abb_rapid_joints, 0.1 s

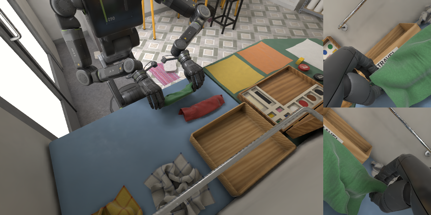R joints 25 10 -41 107 -24 -61 41, 549 -37 71, 56 0 -83, 82 12 56, 1, tips 16 41 123, 20 56 125, 4 58 125, -13 53 122, -28 55 109. L joints 51 48 -74 114 -12 -59 79, 549 168 72, 56 0 -83, -82 12 -56, 1, tips 16 -40 123, 21 -56 125, 4 -57 124, -13 -52 122, -28 -54 109. Torso joints 266. Base. Camera 926 -244 663, -50 28 -82, 52 85 -2
T_ROB_R: MoveAbsJ [24.6,10.2,-41.0,106.7,-24.3,-60.7,41.0], vmax, fine, tool0;
T_ROB_R: g_MoveTo 1.3;
T_ROB_R: Set_thumb [15.7,40.9,122.6];
T_ROB_R: Set_index [20.4,56.2,124.7];
T_ROB_R: Set_middle [4.4,58.2,124.5];
T_ROB_R: Set_ring [-12.5,52.7,121.7];
T_ROB_R: Set_little [-27.6,55.0,109.3];
T_ROB_L: MoveAbsJ [50.8,48.1,-73.9,113.9,-12.4,-59.0,79.3], vmax, fine, tool0;
T_ROB_L: g_MoveTo 1.3;
T_ROB_L: Set_thumb [15.8,-40.1,122.8];
T_ROB_L: Set_index [20.8,-56.1,125.1];
T_ROB_L: Set_middle [4.1,-56.9,124.4];
T_ROB_L: Set_ring [-12.6,-51.9,122.0];
T_ROB_L: Set_little [-27.7,-53.8,109.3];
Set_torso [266.1];
Set_base [0.0,0.0,0.0];

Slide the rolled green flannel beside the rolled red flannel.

T_ROB_R: MoveAbsJ [26.5,8.5,-46.1,103.0,-31.3,-59.4,47.9], vmax, fine, tool0;
T_ROB_R: g_MoveTo 0.6;
T_ROB_R: Set_thumb [15.9,46.9,120.6];
T_ROB_R: Set_index [20.2,51.4,122.9];
T_ROB_R: Set_middle [4.4,56.5,123.8];
T_ROB_R: Set_little [-28.0,55.4,109.3];
T_ROB_L: MoveAbsJ [48.3,52.3,-72.8,113.2,-18.6,-54.1,83.6], vmax, fine, tool0;
T_ROB_L: g_MoveTo 0.0;
T_ROB_L: Set_thumb [15.8,-46.1,120.7];
T_ROB_L: Set_index [21.0,-50.6,123.1];
T_ROB_L: Set_middle [4.2,-55.5,123.8];
T_ROB_L: Set_ring [-12.6,-51.8,122.0];
